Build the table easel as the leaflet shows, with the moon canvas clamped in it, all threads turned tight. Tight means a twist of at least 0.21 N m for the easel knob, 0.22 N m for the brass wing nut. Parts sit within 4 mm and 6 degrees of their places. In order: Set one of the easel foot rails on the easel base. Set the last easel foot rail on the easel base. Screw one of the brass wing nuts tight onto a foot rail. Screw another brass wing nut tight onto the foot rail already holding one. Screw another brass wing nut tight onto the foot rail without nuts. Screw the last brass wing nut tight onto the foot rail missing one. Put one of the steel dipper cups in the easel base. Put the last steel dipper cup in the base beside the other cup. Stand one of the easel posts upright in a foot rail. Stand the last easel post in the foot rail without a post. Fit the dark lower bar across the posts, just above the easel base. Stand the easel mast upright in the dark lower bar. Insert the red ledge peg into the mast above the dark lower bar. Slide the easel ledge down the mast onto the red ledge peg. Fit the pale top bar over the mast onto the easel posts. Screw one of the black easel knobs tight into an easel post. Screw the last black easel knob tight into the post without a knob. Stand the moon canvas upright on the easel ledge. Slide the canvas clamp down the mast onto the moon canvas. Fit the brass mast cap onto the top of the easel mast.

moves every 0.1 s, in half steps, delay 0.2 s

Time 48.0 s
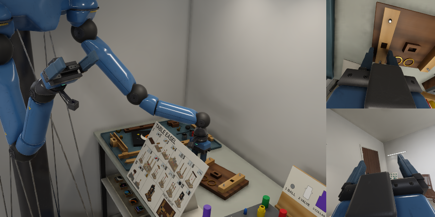C522 R452546463562441449436500423094e382648520 L553709601500600500569500428040e478629616

L482486615
L478484624500496500500
L478484626502494501500
L478484626502494501500
L478484626500494500500
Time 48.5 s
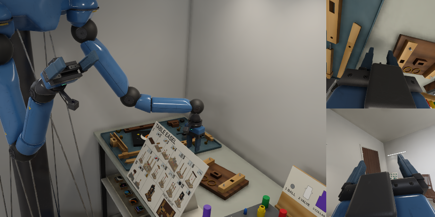C522 R452546463562441449436500423094e382648520 L548705630500600500572499430040e469637627

L479482626
L479484626502496501500
L479484626502494501500
L478484624502494501500
L480482625500496500500
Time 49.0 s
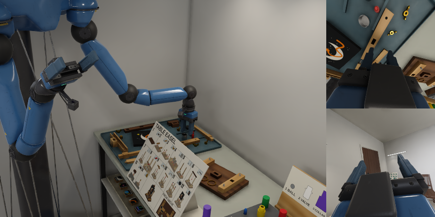C522 R452546463562441449436500423094e382648520 L542700665500600500575500434040e465638641

L478482626500496500500
L480482620502494501500
L482484610502494501500
L486488588
L490492557
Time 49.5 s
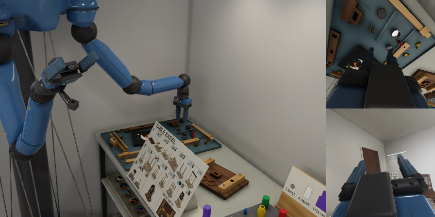C522 R452546463562441449436500423094e382648520 L536696699500600500578500438040e468632656

L496494529
hold
hold
L499500497500498500500
hold
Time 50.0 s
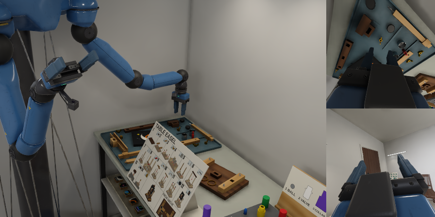C522 R452546463562441449436500423094e382648520 L534694710500600500579500438040e470627664

hold
R500506500 L500506500
R500520500e499518502 L500518500e500518500
R500534500e500536500 L500534500e498538499
R500546500e497544501 L500546500e498544499
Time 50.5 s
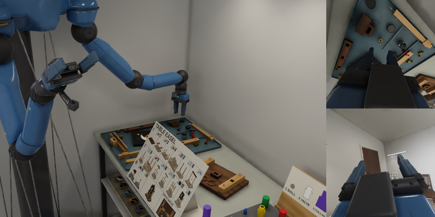C522 R452548463562441449436500423094e382648520 L534695710500600500579500439040e469627664

R500548500e493544506 L502548501e500540500
R500544500e497542503 L502544501e500540500
R500534500e504540495 L500534500e498542499
R498520499e511530490 L498520499e496538498
hold
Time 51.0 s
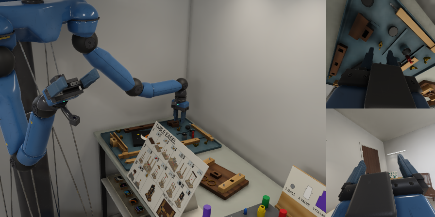C522 R452560463562441449436500423094e381660521 L534708710500600500579500439040e470638664

hold
hold
hold
hold
L500506500500500500479
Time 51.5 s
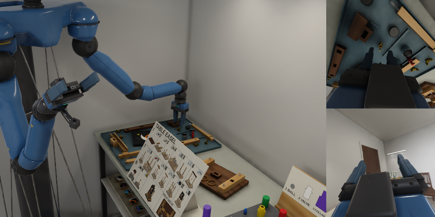C522 R452561463562441449436500423094e382663520 L534709710500600500579500439040e469643664

L500514500
L500518500
L500516500
L498510499
hold
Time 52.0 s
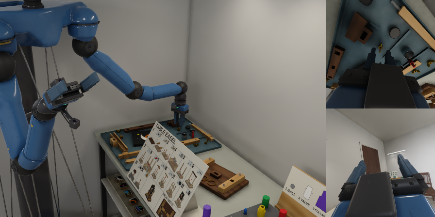C522 R452562463562441449436500423094e382663520 L534712710500600500579500439022e470642664

R500500500
hold
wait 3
L499510502
L501522503
L501526503500502500500
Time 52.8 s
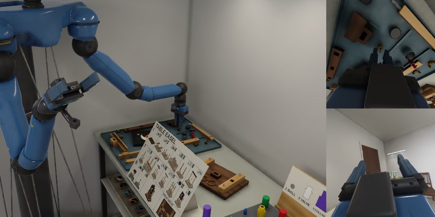C522 R452562463562441449436500423094e382663520 L534713710500600500579500439019e470642664

L500522500
L500512500
hold
hold
L500500500
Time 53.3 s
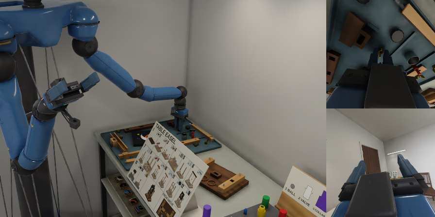C522 R452562463562441449436500423094e382663520 L534719710500600500579500438019e471640665

hold
hold
L500500500500500500481
hold
hold
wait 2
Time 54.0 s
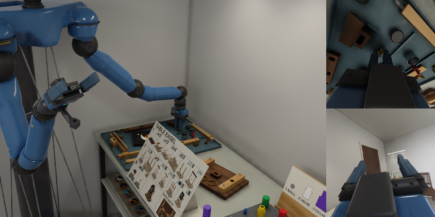C522 R452562463562441449436500423094e382663520 L534719710500600500579500438010e471640665

hold
L500496500
L500488500
L499478497
L503470488
L510468472500498500500
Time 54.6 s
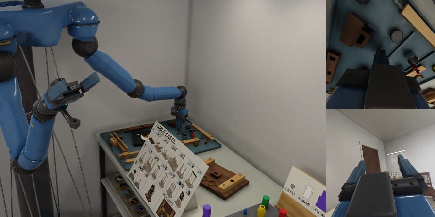C522 R452562463562441449436500423094e382663520 L534718710500600500579500438003e471641665

L520470443
L531472415500496500500
L538472394500496500500
L540468384500496500500
L541466382500496500500
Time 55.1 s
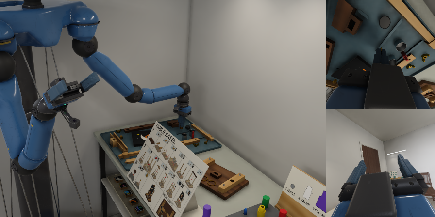C522 R452561463562441449436500423094e382663520 L539710698500600500580500440003e470645658

L541466382500496500500
L541472381498496499500
L542480381498496499500
L542490381499496502500
L542498379499494502500
